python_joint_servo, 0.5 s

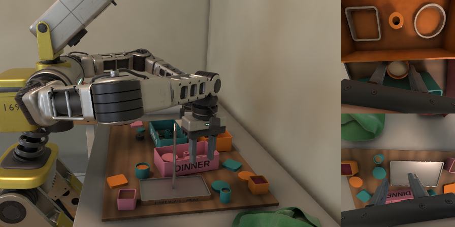R joints 111 50 -110 98 -77 85 121, 460 -247 924, 0 0 -100, -97 -26 0, 45. L joints 93 25 -106 80 -85 76 38, 510 120 824, 0 0 -100, -26 -97 0, 47. Torso joints 334. Base. Camera 260 -951 1310, 15 93 -34, 99 -15 2
right.servo_j([1.933, 0.870, -1.912, 1.714, -1.350, 1.483, 2.103])
right.gripper.move(0.045)
left.servo_j([1.627, 0.444, -1.846, 1.393, -1.475, 1.333, 0.669])
left.gripper.move(0.047)
torso.move(0.334)
base.move(0.000, 0.000, 0.000)

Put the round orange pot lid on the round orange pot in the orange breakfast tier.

right.servo_j([1.945, 0.853, -1.898, 1.689, -1.337, 1.510, 2.040])
left.servo_j([1.657, 0.454, -1.832, 1.408, -1.458, 1.364, 0.671])
left.gripper.move(0.062)
